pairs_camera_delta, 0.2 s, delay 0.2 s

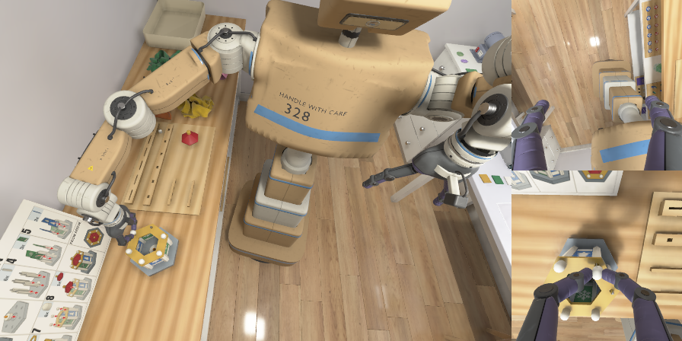R -405 201 799, -8 50 86, 7 -86 50, 10, tips 0 -13 146, 0 13 146. L 311 45 512, -8 49 86, -97 -24 5, 126, tips 0 75 146, 0 -74 147. Base. Camera 972, 8 -50 -86

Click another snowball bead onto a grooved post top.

R: position x=-1 y=+4 z=+5 grip=-10 thumb thumb_x=+0 thumb_y=+12 thumb_z=-6 index index_x=+0 index_y=-18 index_z=-8 | L: position x=+0 y=+0 z=+0 rotation rx=-0.1 ry=+0.0 rz=+0.0 | base forward=+0 left=+0 turn_left=+0.0
